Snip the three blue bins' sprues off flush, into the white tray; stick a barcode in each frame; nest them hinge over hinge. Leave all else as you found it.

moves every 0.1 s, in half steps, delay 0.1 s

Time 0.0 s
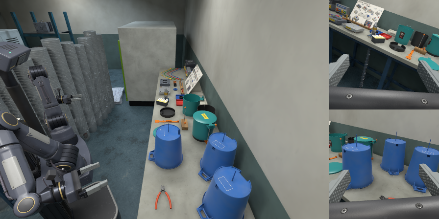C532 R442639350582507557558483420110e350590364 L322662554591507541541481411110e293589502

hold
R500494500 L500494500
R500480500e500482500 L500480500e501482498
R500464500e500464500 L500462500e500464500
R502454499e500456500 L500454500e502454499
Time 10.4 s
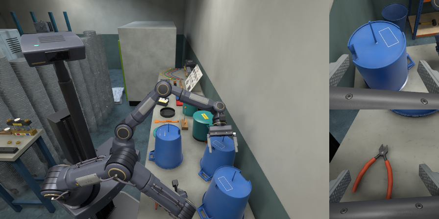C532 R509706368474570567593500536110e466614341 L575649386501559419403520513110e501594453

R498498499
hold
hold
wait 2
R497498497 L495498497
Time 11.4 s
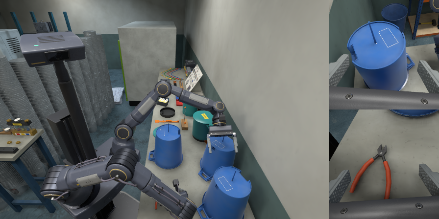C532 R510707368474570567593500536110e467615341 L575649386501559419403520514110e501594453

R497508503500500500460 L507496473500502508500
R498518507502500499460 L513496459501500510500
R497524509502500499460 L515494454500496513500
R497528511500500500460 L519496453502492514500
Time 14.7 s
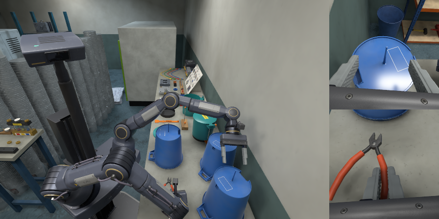C532 R517706373503567574600492503011e463609338 L583648368493561421400500509080e512605439

R527452498504538493500
R527452498506538492500
R525454499506536492500
R526454496506536492500
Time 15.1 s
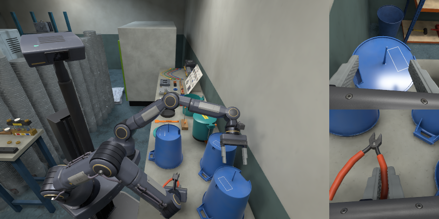C532 R523696373528563572596487474011e456600336 L583648368493561421400500509080e512605439

R526452496506538492500
R526452496504538493500e470466503
R524452497505538494500e471468509
R524454495505538496500
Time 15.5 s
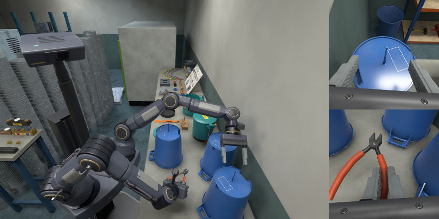C532 R529686372551559563584484448011e449592336 L583648369493561421400500509080e512605439

R521456494506536498500
R521458494507536502500
R519458494508538506500
R517460495506538507500
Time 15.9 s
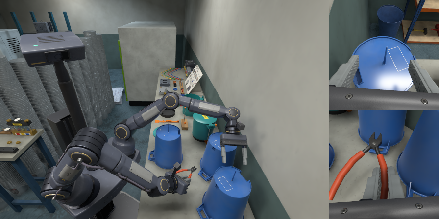C532 R535677371566557549566488426011e443587338 L583648368493561421400500509080e512605439

R517460495506536507500
R517460495508538506500
R517460493508538506500
R515460494508536506500
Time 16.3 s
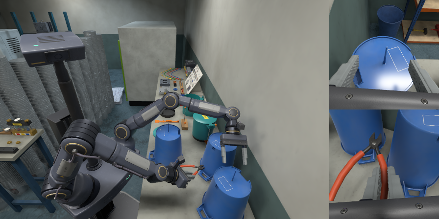C532 R539669370574559532543496410011e437583342 L583648369493561421400500509080e512605439

R517460493506536507500
R519462492506538507500
R521462492506538507500
R525468494502536508500
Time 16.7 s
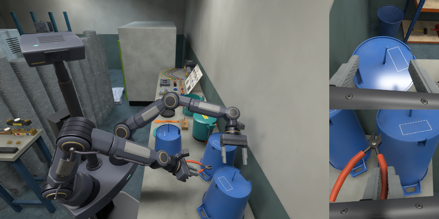C532 R543661369578562513515502401011e436582341 L583648368493561421400500509080e512605439

R534478494498536509500
R544484495495536512500
R548490494491532513500
R543500491493526511500
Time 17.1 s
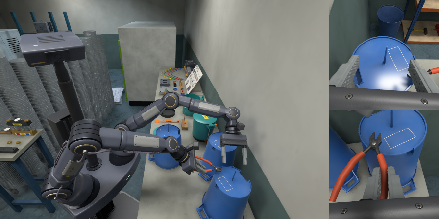C532 R553658368572569491489498401011e444587345 L583648369493561421400500509080e512605439

R535508492495520506500 L496498499
R524514491497512503500
R514514490
R504508493
